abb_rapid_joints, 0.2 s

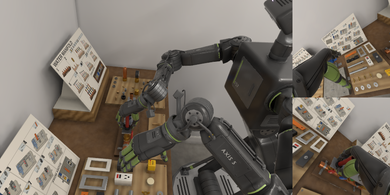R joints 71 11 -78 86 33 -89 78, 561 14 943, 2 -1 -100, 99 -13 2, 21, tips 16 28 124, 24 64 126, 6 65 125, -10 43 56, -22 42 51. L joints 74 59 -50 107 64 -90 39, 519 299 1112, 0 0 -100, -100 0 0, 96, tips 15 12 123, 21 -106 124, 4 -106 125, -13 -107 122, -28 -104 102. Torso joints 451. Base. Camera 584 650 1635, -11 -76 -64, -99 8 8
T_ROB_R: MoveAbsJ [71.2,10.8,-78.3,85.8,33.1,-88.7,78.0], vmax, fine, tool0;
T_ROB_R: g_MoveTo 21.0;
T_ROB_R: Set_thumb [15.6,28.5,124.1];
T_ROB_R: Set_index [24.0,64.3,125.5];
T_ROB_R: Set_middle [6.4,64.7,125.3];
T_ROB_R: Set_ring [-10.4,43.2,55.7];
T_ROB_R: Set_little [-21.9,41.5,50.8];
T_ROB_L: MoveAbsJ [74.2,58.7,-49.7,107.0,64.2,-89.9,38.9], vmax, fine, tool0;
T_ROB_L: g_MoveTo 96.0;
T_ROB_L: Set_thumb [15.0,12.0,123.1];
T_ROB_L: Set_index [21.1,-105.6,124.2];
T_ROB_L: Set_middle [4.0,-106.2,125.3];
T_ROB_L: Set_ring [-12.6,-106.9,121.5];
T_ROB_L: Set_little [-28.1,-104.4,102.2];
Set_torso [451.0];
Set_base [0.0,0.0,0.0];

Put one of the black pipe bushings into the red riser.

T_ROB_R: g_MoveTo 25.3;
T_ROB_R: Set_thumb [15.5,25.5,124.2];
T_ROB_R: Set_index [23.5,67.4,125.6];
T_ROB_R: Set_middle [6.4,67.7,125.4];
T_ROB_R: Set_ring [-10.6,43.5,55.5];
T_ROB_R: Set_little [-21.5,41.5,50.8];
